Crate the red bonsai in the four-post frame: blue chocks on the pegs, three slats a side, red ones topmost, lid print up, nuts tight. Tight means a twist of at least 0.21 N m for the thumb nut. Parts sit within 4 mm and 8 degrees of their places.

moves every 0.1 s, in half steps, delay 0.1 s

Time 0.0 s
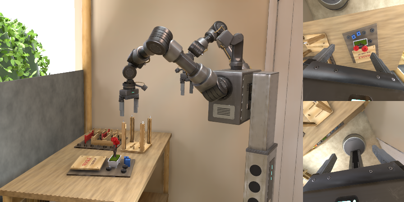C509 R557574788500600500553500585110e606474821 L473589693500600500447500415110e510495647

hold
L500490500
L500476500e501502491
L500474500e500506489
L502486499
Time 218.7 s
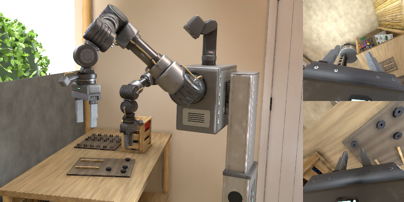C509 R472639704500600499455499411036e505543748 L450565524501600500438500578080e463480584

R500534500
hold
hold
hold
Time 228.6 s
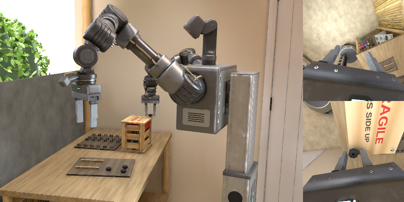C509 R501609787500600500401500486038e557517787 L450565524501600500438501578080e463480584

R500500500500382500500
R500500500500382500500
R500500500500380500500e503502501
R500500500500380500500
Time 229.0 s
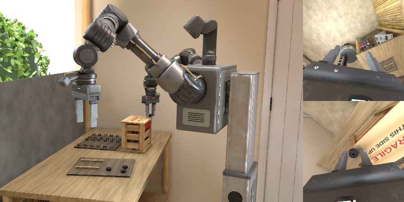C509 R501609787500600500443500418038e558517787 L450565524501600500438501578080e463480584

R500500500500382500500
R500498500500382500500e503500501
R500498500500382500500
R500500500500380500500
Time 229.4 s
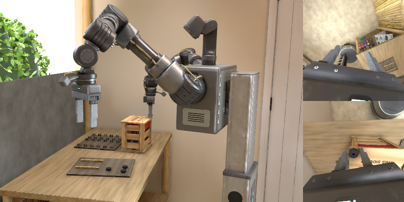C509 R500609787500600500522500402038e558518787 L450565524501600500438500578080e463479584

R500500500500380500500e501504502
R500500500500396500462
R500500500500474500500
R502500499500558500500
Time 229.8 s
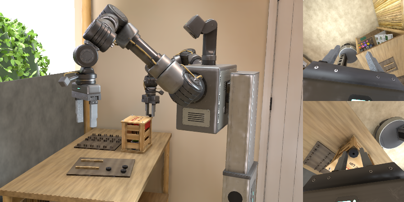C509 R500609787500600500582500443038e558518787 L450565524501600500438501578080e463479584

R502500499500608500500
R500500500500618500500
R500500500500618500500
R501500502500618500500
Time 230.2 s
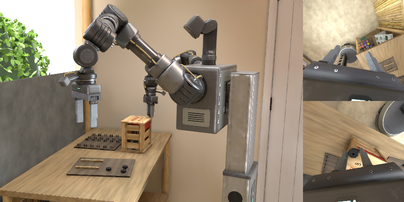C509 R500609787500600500525500403027e558522788 L450565524501600500438501578080e463479584

R500500500500618500500e503508503
R500500500500614500500e499494498
R500500500500588500500
R500500500500560500500
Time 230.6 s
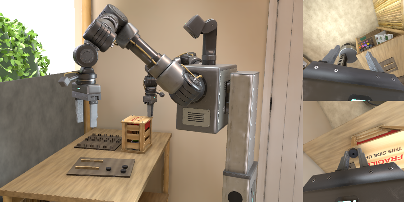C509 R501609787500600500448500414026e558522788 L450565524501600500438500578080e463480584

R500500500500544500500e503500501
R500500500500540500500
R500500500500538500500
R500500500500544500500
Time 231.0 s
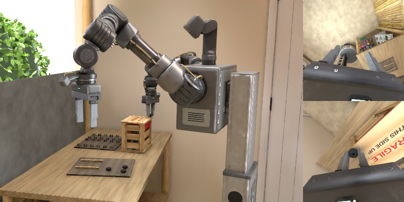C509 R501609787500600500424500435026e558522789 L450565524501600500438500578080e463479584

R500500500500570500500e502496499
R500500500500598500500e499494498
R500500500500612500500
R500500500500618500500e500498500
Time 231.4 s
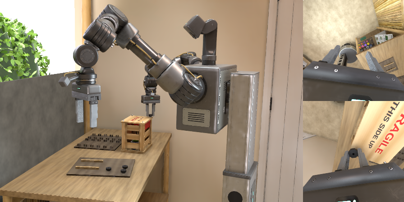C509 R501609787500600500401500483026e558523789 L450565524501600500438500578080e463480584

R500500500500620500500e499492498
R500500500500618500500
R500500500500618500500e500502500
R500500500500612500500e499494498
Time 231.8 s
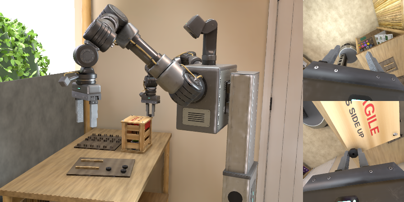C509 R501609787500600500421500561026e558522789 L450565524501600500438501578080e463480584

R500500500500588500500
R500500500500560500500
R498500501500544500500
R498500501500540500500
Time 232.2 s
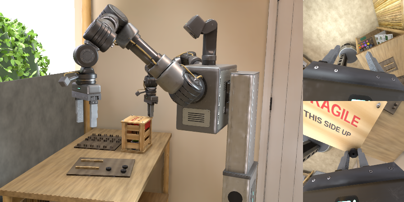C509 R501609787500600500463500593026e558522788 L450565524501600500438500578080e463479584

R500500500500540500500
R500500500500544500500
R500500500500570500500e497492497
R500500500500598500500e499486496
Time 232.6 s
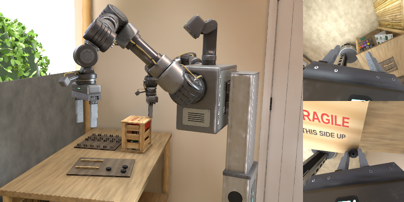C509 R501609787500600500496500600026e559523789 L450565524501600500438501578080e463480584

R500498500500614500500
R500498500500608500500
R500498500500572500500
R500498500500530500500
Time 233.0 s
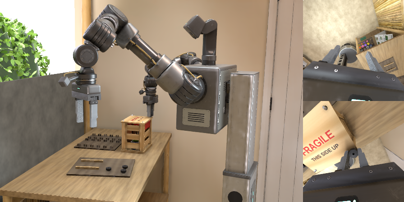C509 R501609787500600500564500576026e559524789 L450565524501600500438501578080e463480584

hold
hold
hold
hold
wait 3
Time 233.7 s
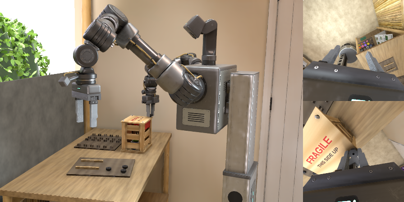C509 R501609787500600500569500572026e559524789 L450565524501600500438501578080e463480584

R500498500500454500512
R500498500500408500500e499486496
R500498500500384500500
R499498498500382500500
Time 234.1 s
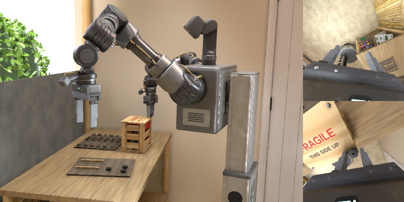C509 R501609787500600500535500594038e558523789 L450565524501600500438501578080e463480584

R500500500500382500500e499484496
R500500500500380500500
R500498500500380500500
R502500499500380500500e498484494
